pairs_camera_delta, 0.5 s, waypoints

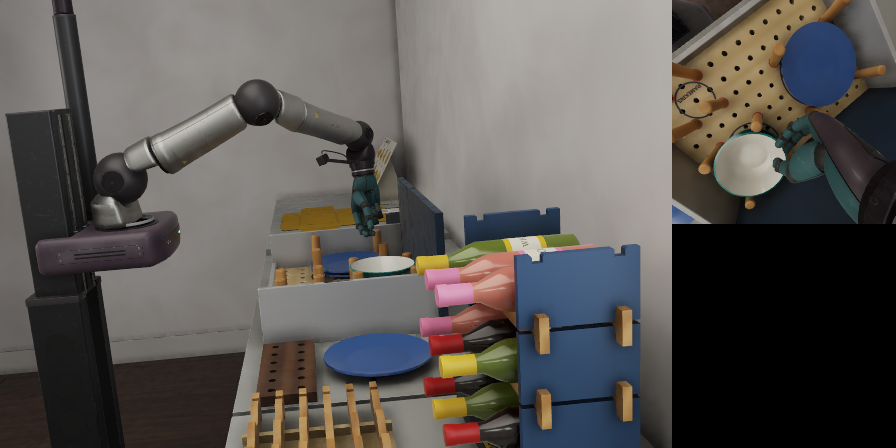R 84 11 1776, 27 80 -53, -12 58 81, 14, tips 15 33 124, 24 61 125, 6 61 126, -10 40 66, -22 39 59. Base. Camera 556, -8 -98 -19

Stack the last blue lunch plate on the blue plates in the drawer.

position x=-28 y=+8 z=-26 rotation rx=+16.6 ry=+0.0 rz=+4.9 grip=-14 thumb thumb_x=+0 thumb_y=+10 thumb_z=+0 index index_x=+0 index_y=-8 index_z=+0 middle middle_x=+0 middle_y=-10 middle_z=+0 ring ring_x=+0 ring_y=+0 ring_z=+0 little little_x=+0 little_y=+0 little_z=+0
